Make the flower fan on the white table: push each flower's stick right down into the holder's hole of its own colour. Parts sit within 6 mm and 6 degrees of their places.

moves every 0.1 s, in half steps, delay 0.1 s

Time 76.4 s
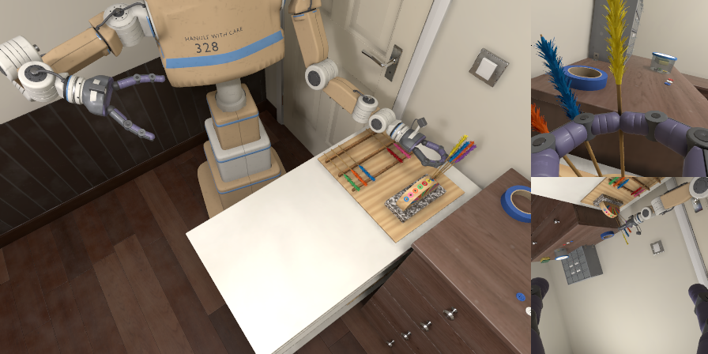C557 R422643395593537503510467594126t500426646i500574647e332649430 L621717402569504427430476433000t500507629i500494630e535706494

L500504503
L500504503
L498502501
L500502503
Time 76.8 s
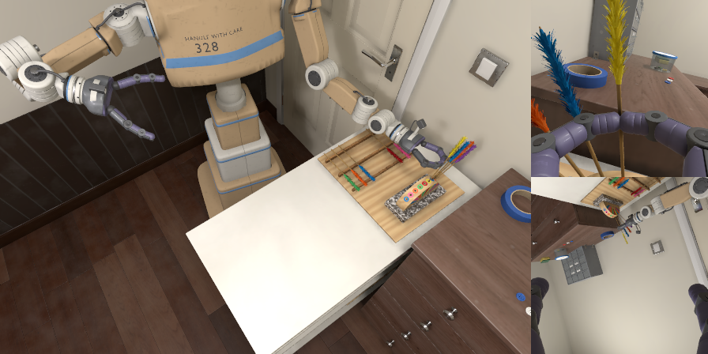C557 R422643395593537503510467594126t500426646i500574647e332649430 L621718402569504427430476433000t500507629i500494630e535705494

L498504501
L498506501
L498508501
Li500505497
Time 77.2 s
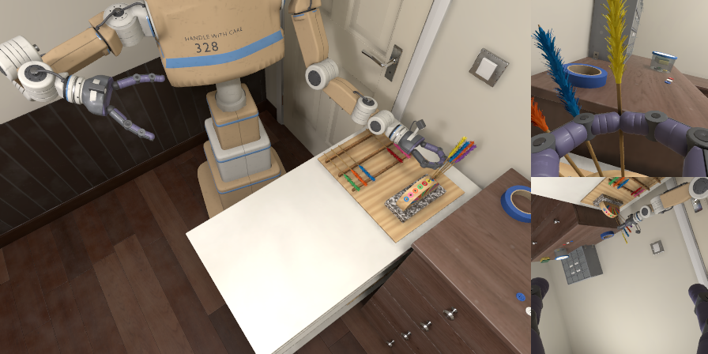C557 R422643396593537503510467594126t500426646i500574647e332649430 L621718402569504428430476433000t500507629i500494631e535705494

L500506503t500496498i500506497
Li500506496
hold
L500506503
L498512501
L496520501
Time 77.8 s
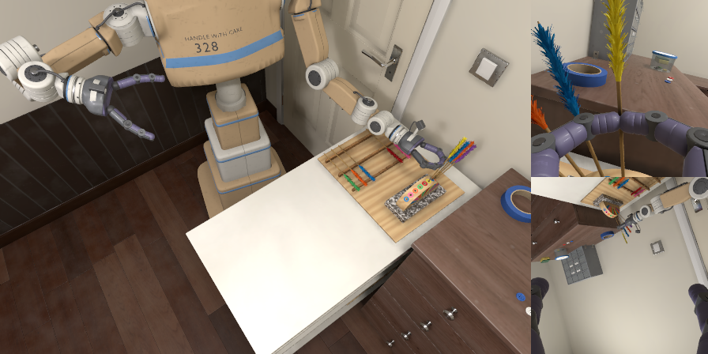C557 R422643396593537503510467594126t500426646i500574647e332649430 L621719402569504427430476433000t500507630i500494631e535705494

L494526499
L494530499
L494528499
L496526501
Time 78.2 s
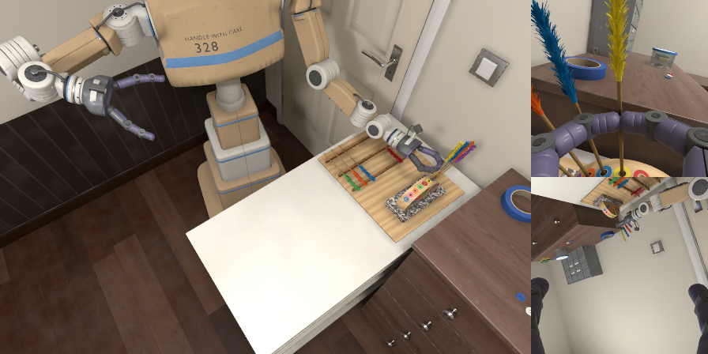C557 R422643396593537503510467594126t500426646i500574647e332649430 L620723401569504427430476433000t500507630i500494631e536705493

L496520501
L497518502
hold
hold
